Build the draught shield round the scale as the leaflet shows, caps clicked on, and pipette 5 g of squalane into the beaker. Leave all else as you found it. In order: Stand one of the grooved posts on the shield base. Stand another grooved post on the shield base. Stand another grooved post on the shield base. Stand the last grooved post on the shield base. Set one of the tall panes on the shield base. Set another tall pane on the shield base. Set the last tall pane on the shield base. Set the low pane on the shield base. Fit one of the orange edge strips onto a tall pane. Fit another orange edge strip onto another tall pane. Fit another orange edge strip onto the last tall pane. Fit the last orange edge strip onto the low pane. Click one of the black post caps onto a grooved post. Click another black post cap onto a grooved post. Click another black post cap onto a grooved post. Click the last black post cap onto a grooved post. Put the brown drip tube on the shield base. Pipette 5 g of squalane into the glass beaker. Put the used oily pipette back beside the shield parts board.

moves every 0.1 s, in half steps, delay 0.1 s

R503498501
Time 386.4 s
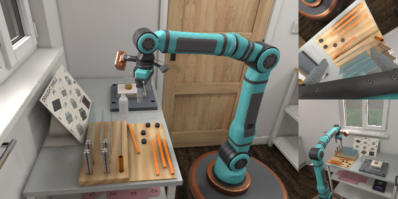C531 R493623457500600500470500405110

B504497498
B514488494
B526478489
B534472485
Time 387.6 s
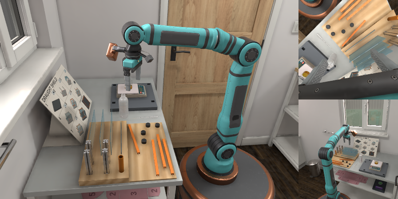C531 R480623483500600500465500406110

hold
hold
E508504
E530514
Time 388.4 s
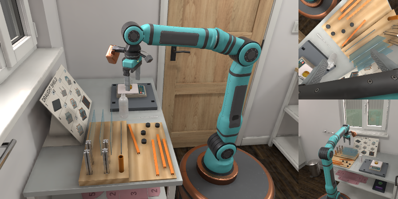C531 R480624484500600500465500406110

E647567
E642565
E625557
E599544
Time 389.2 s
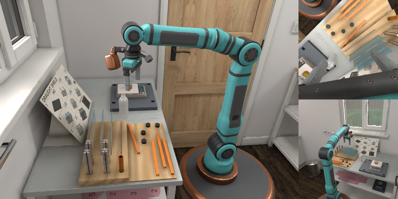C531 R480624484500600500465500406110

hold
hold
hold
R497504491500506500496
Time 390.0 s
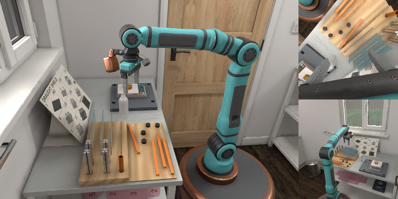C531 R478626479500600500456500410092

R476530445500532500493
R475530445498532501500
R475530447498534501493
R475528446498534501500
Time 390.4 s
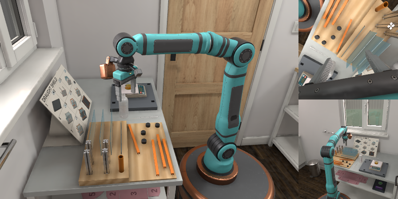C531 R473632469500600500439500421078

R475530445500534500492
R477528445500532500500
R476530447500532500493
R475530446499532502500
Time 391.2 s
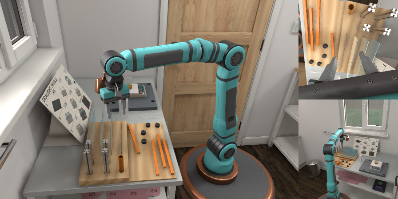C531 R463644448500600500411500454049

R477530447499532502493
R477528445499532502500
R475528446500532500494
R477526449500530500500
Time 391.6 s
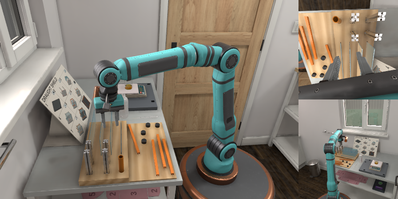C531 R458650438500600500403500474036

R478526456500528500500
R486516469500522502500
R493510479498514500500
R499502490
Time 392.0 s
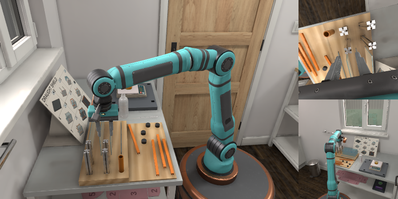C531 R453655430500600501400500491036

R500498498500502500497
R502498500500500502497
hold
hold
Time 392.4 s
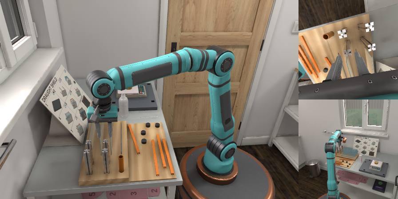C531 R453655429500600500400500492033

R502496502
hold
hold
hold
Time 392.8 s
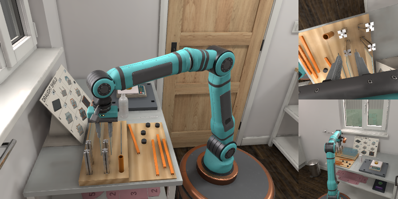C531 R453655429500600500400500492033

hold
hold
R504494502
R506494502
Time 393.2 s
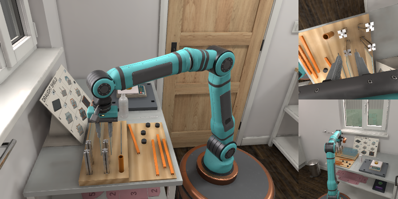C531 R453655430500600500400500492033

hold
hold
hold
R502516500
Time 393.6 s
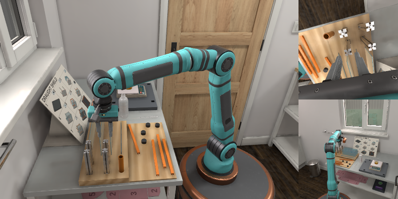C531 R454655430500600500400500492033

R504536500
R504556500
R506562500500498500500
R504556498
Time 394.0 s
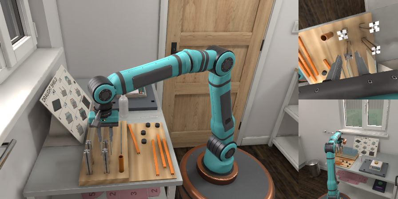C531 R454664430500600500400500492033

R504544498
R504524500
hold
hold
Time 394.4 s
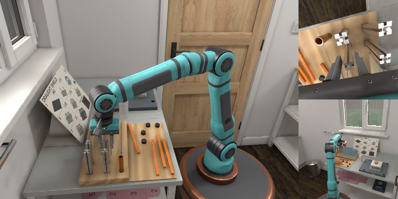C531 R454670429500600500400500491033

R502496502500500500467
hold
hold
hold
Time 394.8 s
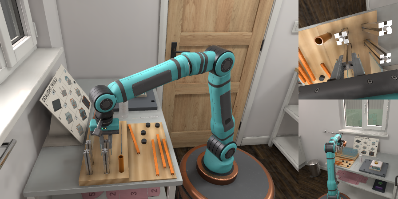C531 R454670429500600500400500491020

hold
hold
R502478500
R502456500
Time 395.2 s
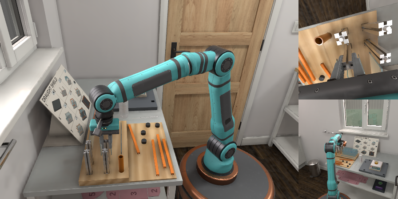C531 R454670429500600500400500491020

R504424502
R503400506
R501384514
R500380524
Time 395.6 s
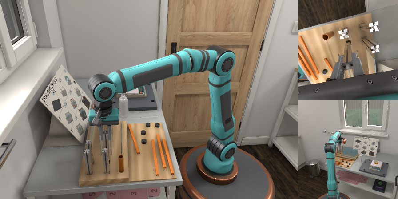C531 R454656430500600500400500491020

R498388542
R499404560
R496438586
R494470608
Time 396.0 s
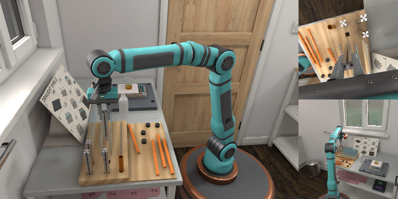C531 R453637438500600500400500491020

R493492622
R495498626
R495496624
R495498624
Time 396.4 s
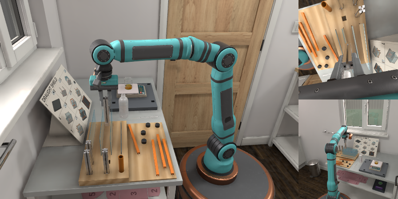C531 R452635460500600500400500491020

R493496624
R493496626
R493498626
R493498626
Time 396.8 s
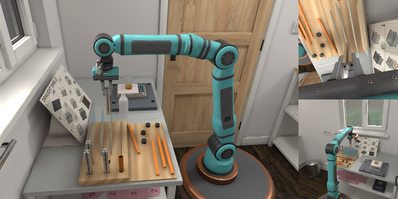C531 R450635483500600500400500491020

R493498626
R495500624
R495504624
R493508624
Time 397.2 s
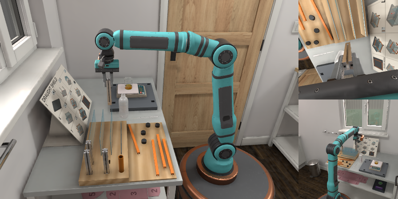C531 R449636506500600500400500491020

R493512624
R493514624
R493516624
R493516624
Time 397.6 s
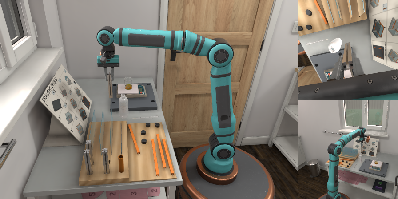C531 R447638529500600500400500491020

R493516624
R493514624
R493516624
R493516622
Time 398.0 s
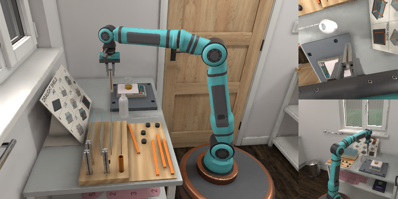C531 R445642552500600500400500491020

R493516622
R493516622
R493516622
R493514622
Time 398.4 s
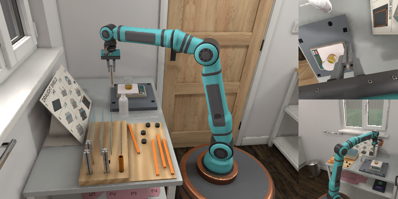C531 R444645575500600500400500491020

R493514622
R493516622
R493516622
R493518620
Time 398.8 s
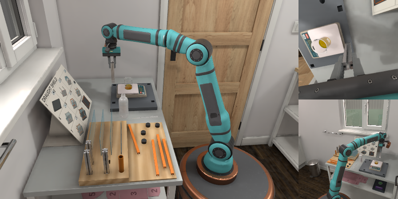C531 R442649597500600500400500491020

R492524612
R493532598
R496538568
R499534536
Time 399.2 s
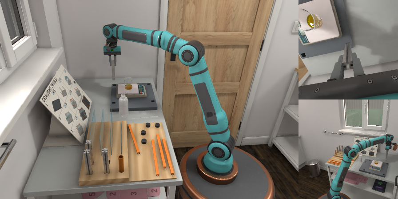C531 R440655619500600500400500491020

R501520512
R502506500
hold
hold
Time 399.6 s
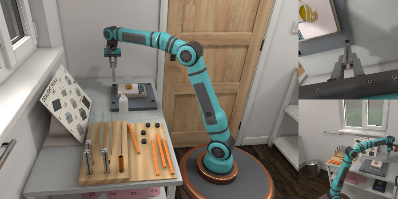C531 R441658621500600500400500491020

hold
hold
hold
R501498494
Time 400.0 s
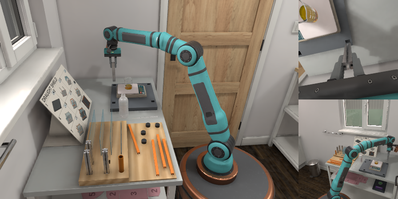C531 R441658621500600500400500491020

hold
hold
R500496498
hold
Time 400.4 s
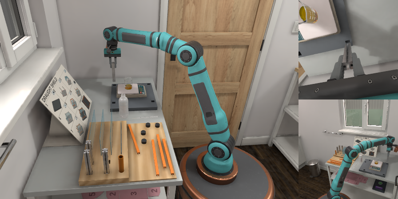C531 R440659620500600500400500491020

hold
R502510496
R504524496
R504528496
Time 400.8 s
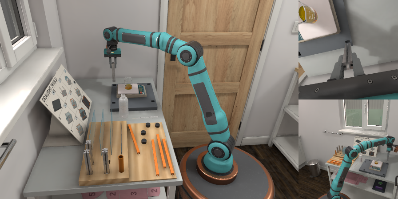C531 R440661620500600500400500491020

R504520496
R502508496
R502502496
hold
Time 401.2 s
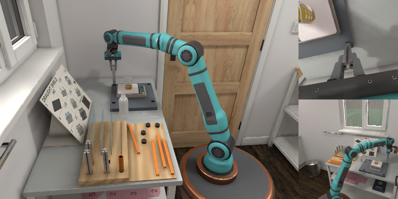C531 R441664620500600500400500491020

hold
hold
R500498498
R500502498
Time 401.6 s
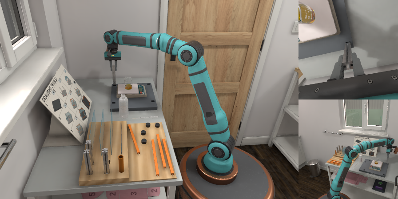C531 R441664620500600500400500491020

R500508498
R502510498
R502508498
R502508498
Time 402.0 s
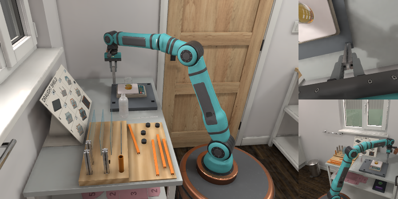C531 R441666620500600500400500491020

R500508498
R500510498
R502508498
R502508496
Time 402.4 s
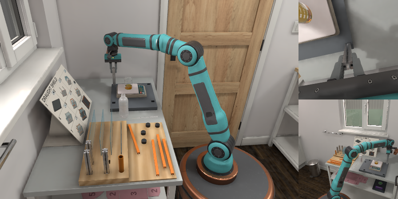C531 R441669620500600500400500491020

R502508496
R500510498
R500506498
hold
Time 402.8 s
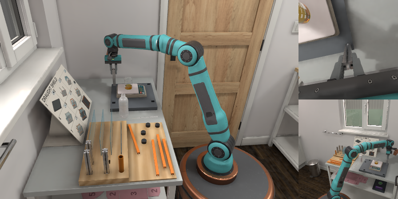C531 R441670620500600500400500491020

R502500498
hold
hold
R500498498500500500514
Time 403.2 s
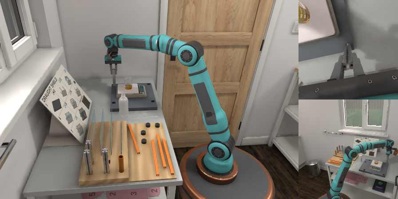C531 R441670620500600500400500491020

hold
hold
R502496498
hold
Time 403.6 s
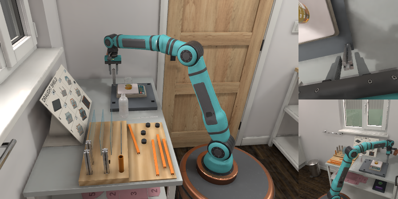C531 R441671620500600500400500491034

hold
hold
hold
hold
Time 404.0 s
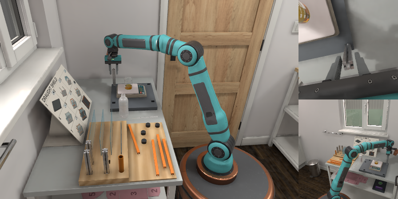C531 R441671620500600500400500491034

R502476498
R503454494
R501424484
R499414466
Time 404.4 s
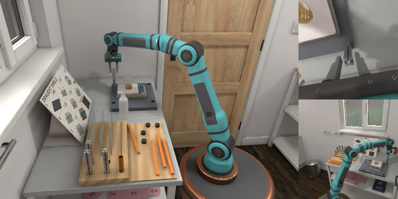C531 R441664619500600500400500491034

R498432430
R499462396
R499486373
R500494369
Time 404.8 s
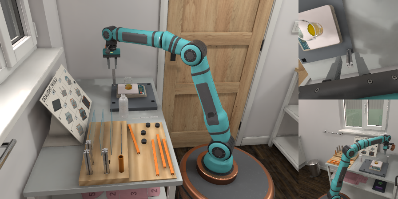C531 R440655603500600500400500491034

R498498369
R498498369
R498498369
R500496369
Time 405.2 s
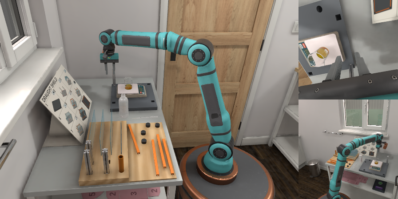C531 R440655582500600501400500491034

R500496369
R498496369
R498498369
R498498369
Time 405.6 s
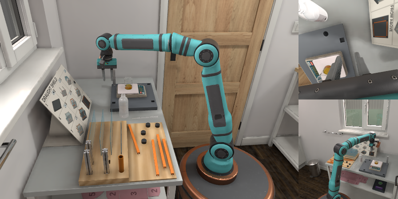C531 R439655555500600501400500491034

R500498371
R500496371
R500496371
R500498369
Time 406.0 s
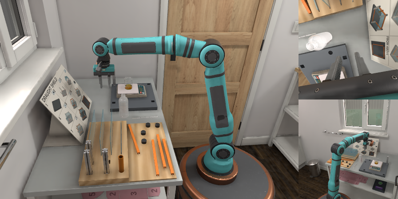C531 R439655531500600501400500491034

R500498371
R500496371
R500496371
R498498371
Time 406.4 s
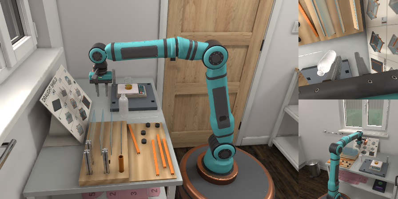C531 R438655510500600501400500491034

R498498373
R499498373
R500496371
R500496371
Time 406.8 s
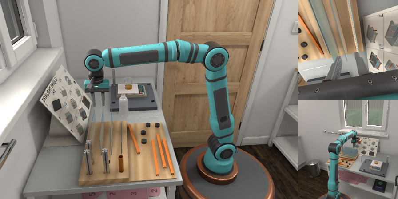C531 R438655486500600501400500491034

R500496371
R499496373498500500500
R499498373
R499496373
